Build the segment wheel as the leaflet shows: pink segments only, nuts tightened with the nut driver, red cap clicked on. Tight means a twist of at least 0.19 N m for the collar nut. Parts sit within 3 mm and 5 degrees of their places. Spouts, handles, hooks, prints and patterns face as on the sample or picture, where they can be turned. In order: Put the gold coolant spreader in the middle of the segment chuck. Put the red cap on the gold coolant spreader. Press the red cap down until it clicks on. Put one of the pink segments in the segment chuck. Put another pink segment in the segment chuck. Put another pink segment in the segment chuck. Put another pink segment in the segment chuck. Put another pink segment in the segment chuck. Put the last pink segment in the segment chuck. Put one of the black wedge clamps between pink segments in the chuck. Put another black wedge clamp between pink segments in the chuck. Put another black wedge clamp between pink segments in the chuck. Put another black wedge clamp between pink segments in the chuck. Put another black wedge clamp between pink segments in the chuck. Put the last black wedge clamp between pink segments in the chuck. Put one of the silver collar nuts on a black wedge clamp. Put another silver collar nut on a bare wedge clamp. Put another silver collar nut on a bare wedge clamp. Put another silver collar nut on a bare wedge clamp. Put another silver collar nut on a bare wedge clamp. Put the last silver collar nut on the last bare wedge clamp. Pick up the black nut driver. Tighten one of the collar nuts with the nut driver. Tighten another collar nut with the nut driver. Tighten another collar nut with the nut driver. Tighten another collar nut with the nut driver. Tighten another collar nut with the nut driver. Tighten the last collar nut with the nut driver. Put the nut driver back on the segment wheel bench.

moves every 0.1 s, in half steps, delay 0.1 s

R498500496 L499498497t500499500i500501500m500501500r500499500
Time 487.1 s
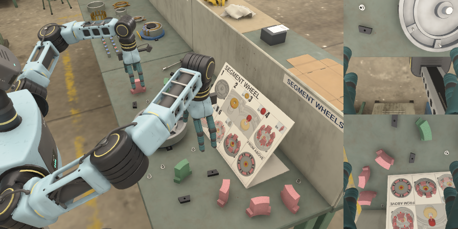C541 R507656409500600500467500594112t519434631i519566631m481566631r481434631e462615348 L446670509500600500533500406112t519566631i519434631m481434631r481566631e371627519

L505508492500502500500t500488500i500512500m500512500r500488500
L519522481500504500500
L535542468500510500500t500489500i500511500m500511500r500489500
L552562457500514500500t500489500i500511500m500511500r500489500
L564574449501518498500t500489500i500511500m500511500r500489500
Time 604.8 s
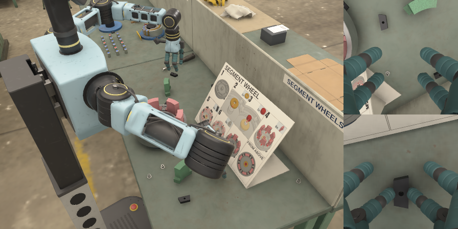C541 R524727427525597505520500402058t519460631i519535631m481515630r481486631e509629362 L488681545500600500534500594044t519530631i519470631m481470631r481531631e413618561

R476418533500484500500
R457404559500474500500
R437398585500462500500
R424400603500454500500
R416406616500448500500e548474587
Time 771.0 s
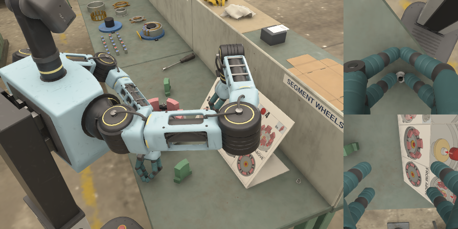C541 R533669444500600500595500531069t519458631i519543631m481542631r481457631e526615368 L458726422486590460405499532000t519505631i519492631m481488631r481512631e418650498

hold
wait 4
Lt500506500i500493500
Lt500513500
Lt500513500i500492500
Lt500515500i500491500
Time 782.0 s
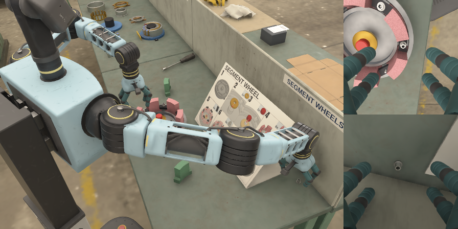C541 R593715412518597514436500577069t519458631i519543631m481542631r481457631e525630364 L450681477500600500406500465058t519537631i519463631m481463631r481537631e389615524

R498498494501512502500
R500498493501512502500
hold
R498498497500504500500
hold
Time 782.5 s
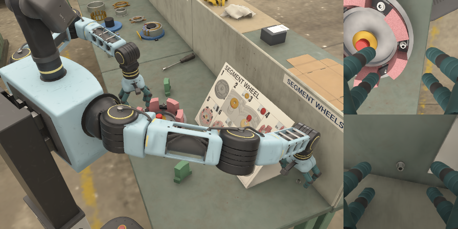C541 R593715411518597514441499581069t519458631i519543631m481542631r481457631e525630364 L450681477500600500406500465058t519537631i519463631m481463631r481537631e389615524

R496498501
hold
Rt500491500i500509500m500492500r500509500
Rt500488501i500506501m500486500r500513501
Rt500482499i500512499m500486500r500513501
Rt500476494i500516496m500487500r500512500
Rt500475491i500516496m500488499r500512499
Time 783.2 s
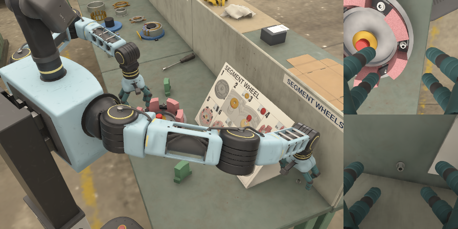C541 R593716411518597514441500581088t519446632i519550631m481532632r481467632e525630364 L450681477500600500406500465058t519537631i519463631m481463631r481537631e389615524

Rt500479491i500516495r500510499
Rt500485493i500512497
Rt500489494i500509497m500497500
Rt500490494i500507497
Rt500493495i500507497
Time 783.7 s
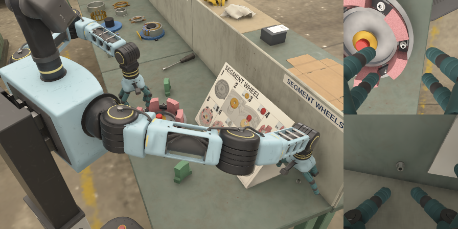C541 R593715411518597514441499581112t519415620i519570626m481521631r481479631e525630364 L450681477500600500406500465058t519537631i519463631m481463631r481537631e389615524

Ri500506498
hold
Rt500499499i500504499
Ri500505498
Ri500505498
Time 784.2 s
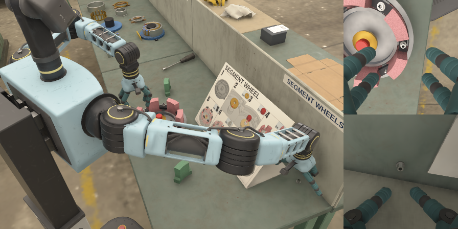C541 R593715411518597514441499581112t519408615i519579623m481520631r481480631e525630364 L450681477500600500406500465058t519537631i519463631m481463631r481537631e389615524

Ri500505497
R497502499i500505497
R497506499i500505497
R497510499
R497512499i500504498
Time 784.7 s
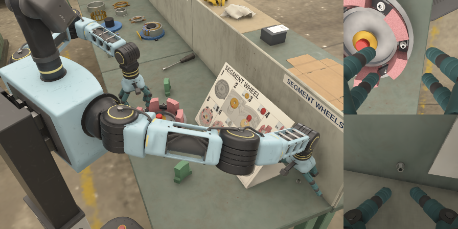C541 R593716411518597514441499581112t519408615i519586619m481520631r481480631e525630364 L450681477500600500406500465058t519537631i519463631m481463631r481537631e389615524

R497514499i500503498
R496516498i500504497
R496516501
R496516501i500503498
R496516501
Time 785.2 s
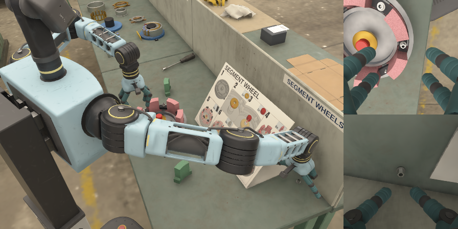C541 R593720411518597514441499581112t519408615i519591616m481520631r481480631e525631366 L450681477500600500406500465058t519537631i519463631m481463631r481537631e389615524

R497518499
R497516499
R497516499
R496516498
R497516499i500500499
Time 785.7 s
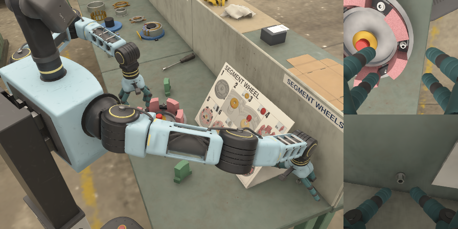C541 R593723411518597514441499581112t519408615i519592615m481520631r481480631e525633368 L450681477500600500406500465058t519537631i519463631m481463631r481537631e389615524

R497514499
R497514499i500499500
R496512501
R496510501
R497508499
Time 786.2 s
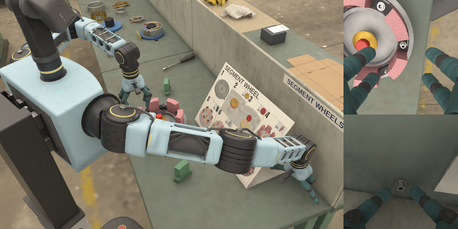C541 R593727411518597514441499581112t519408615i519591616m481520631r481480631e525635369 L450681477500600500406500465058t519537631i519463631m481463631r481537631e389615524

R497506499i500501499
R497506499
hold
hold
hold
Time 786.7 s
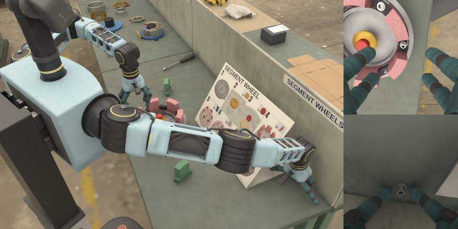C541 R593728411518597514441499581112t519408615i519591616m481520631r481480631e524637370 L450681477500600500406500465058t519537631i519463631m481463631r481537631e389615524

hold
R494498499
hold
R493498497
R494498499
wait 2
R497498499m500493500r500508500
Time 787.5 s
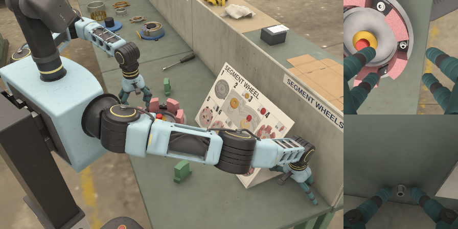C541 R592728411518597514441499581112t519408615i519591616m481520631r481480631e524637370 L450681477500600500406500465058t519537631i519463631m481463631r481537631e389615524

Rm500493501r500507501
Rm500493500r500507501
Rm500492500r500508500
hold
Rm500493499r500507499
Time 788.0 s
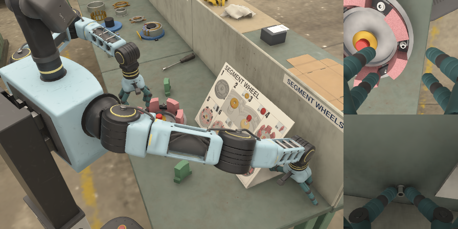C541 R593729411518597514441499581112t519408615i519591616m481512632r481488632e524637370 L450681477500600500406500465058t519537631i519463631m481463631r481537631e389615524

Rm500491498r500510498
Rm500488496r500512496
Rm500487495r500514495
Rm500485493r500515493
Rm500496497r500505497
